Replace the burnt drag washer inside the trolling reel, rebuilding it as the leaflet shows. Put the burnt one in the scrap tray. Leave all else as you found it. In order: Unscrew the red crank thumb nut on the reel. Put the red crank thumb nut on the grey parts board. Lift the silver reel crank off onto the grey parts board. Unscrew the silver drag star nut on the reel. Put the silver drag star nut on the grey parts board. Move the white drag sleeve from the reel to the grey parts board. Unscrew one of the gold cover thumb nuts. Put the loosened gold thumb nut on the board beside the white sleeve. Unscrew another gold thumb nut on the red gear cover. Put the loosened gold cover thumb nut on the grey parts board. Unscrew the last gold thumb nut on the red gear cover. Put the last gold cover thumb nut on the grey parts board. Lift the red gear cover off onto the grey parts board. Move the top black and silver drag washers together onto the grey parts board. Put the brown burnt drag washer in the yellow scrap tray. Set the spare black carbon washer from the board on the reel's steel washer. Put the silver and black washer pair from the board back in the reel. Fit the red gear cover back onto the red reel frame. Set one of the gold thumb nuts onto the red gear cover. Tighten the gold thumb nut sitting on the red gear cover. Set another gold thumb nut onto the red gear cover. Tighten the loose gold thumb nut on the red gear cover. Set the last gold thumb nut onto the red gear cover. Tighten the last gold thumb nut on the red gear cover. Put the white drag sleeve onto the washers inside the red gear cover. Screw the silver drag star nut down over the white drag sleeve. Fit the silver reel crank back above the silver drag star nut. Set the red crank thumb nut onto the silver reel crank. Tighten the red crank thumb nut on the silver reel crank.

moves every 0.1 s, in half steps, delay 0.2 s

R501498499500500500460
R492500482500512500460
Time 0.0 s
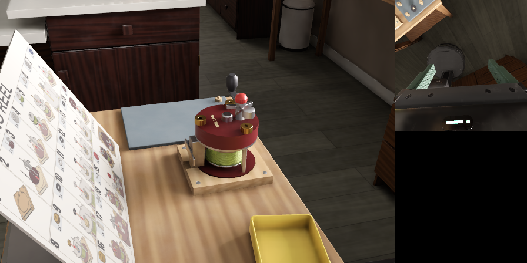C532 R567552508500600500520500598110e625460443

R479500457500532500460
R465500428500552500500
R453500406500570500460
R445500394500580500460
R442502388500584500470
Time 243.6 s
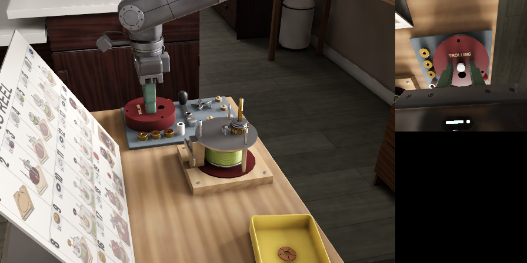C532 R474619466500600500476500597019e551514439

R503494500
R504468498
R504436496
R511402488
R520382481500498500500
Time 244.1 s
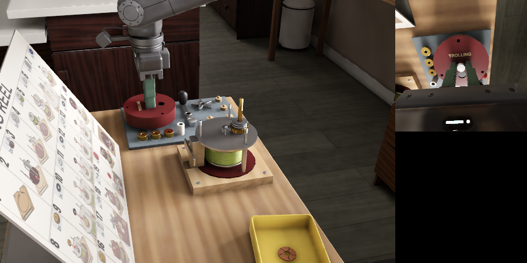C532 R474612466500600500476500597019e553510439

R534380466
R548394449
R564418431
R578442419
R586470410
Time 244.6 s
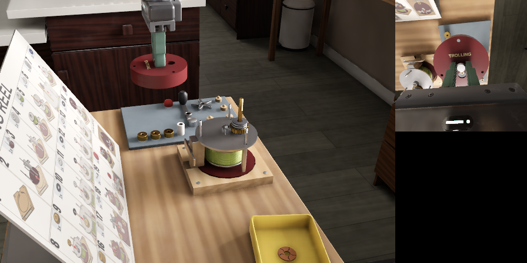C532 R484585455499600500475500597019e568490432

R590488406
R590498406
R586500410
R570502428499498499500
R551502449
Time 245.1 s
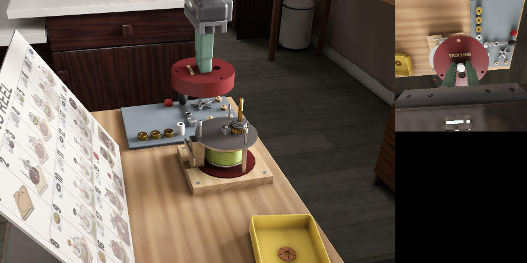C532 R508581430499600500475499597019e587474421

R527502476
R510498492
hold
R501498501
R501502501
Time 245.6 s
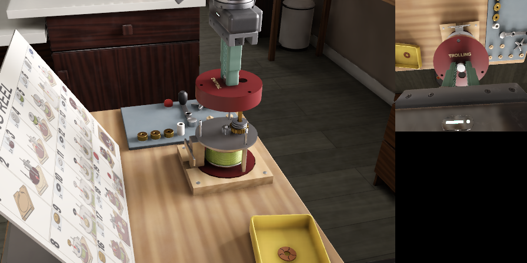C532 R514582423500600500474500597019e591472419

R501518501
R501536501
R503548500
R503552500
R504552501
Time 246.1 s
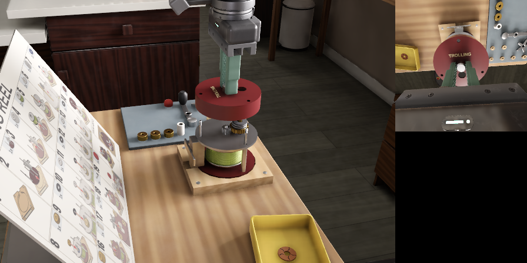C532 R514589424500600500474500597019e588474418

R503544503
R501530501
R501516501
R503512500
R503510500
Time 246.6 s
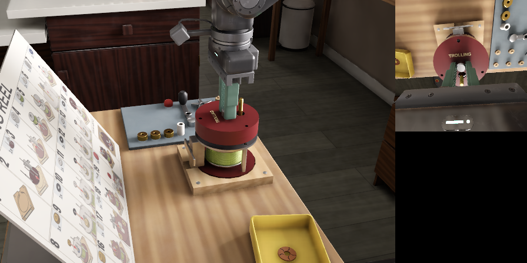C532 R514599424500600500474500597019e582478418

hold
R501500501
hold
hold
R503500500500500500510
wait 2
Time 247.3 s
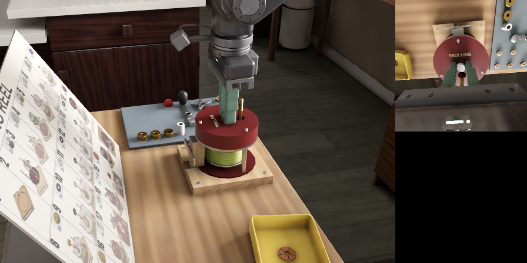C532 R514601424500600500474500597019e581478417

hold
R501494501
R501482501
R501466501
R503448500
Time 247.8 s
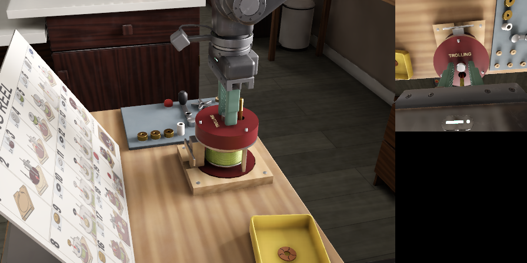C532 R514599424500600500474500597029e582478418

R496438504
R459444522
R422460542
R398480554
R391494558500502500500
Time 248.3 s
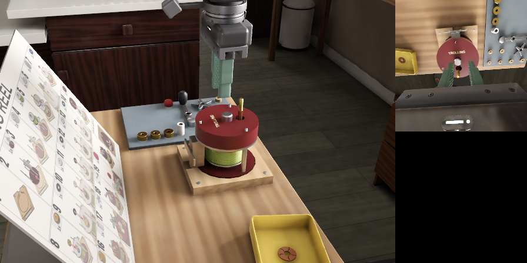C532 R506586428500600500474500597029e583477420

R394514558
R401536553
R417568544
R437594535
R459612522
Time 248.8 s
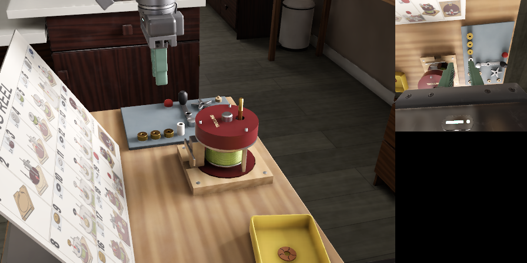C532 R480591441501600500475500597029e566492425

R478614513
R492596506
R497566503
R500532500
R503510500
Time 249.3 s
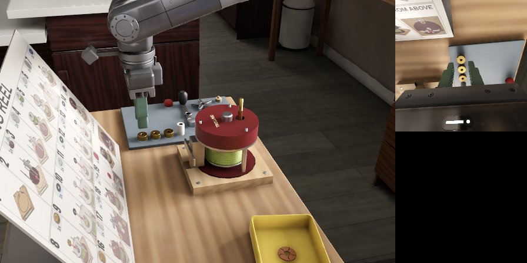C532 R472618445500600500475500597029e551512428

hold
R503498500
hold
R503506500
R503514500
R503520500
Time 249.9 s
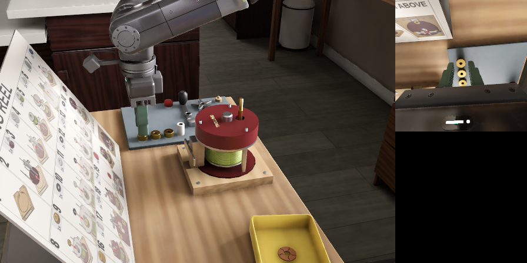C532 R472621445500600500475500597029e550514428

R503520500
R503514500
R501506501
hold
hold
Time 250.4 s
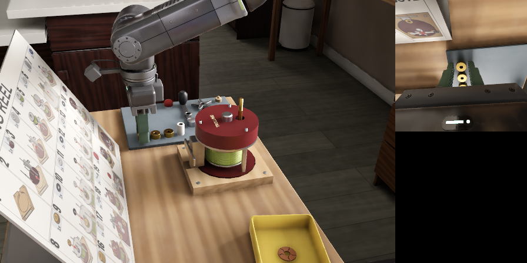C532 R472625445500600500475500597029e548517428

hold
R501498499500500500471
hold
hold
hold
hold
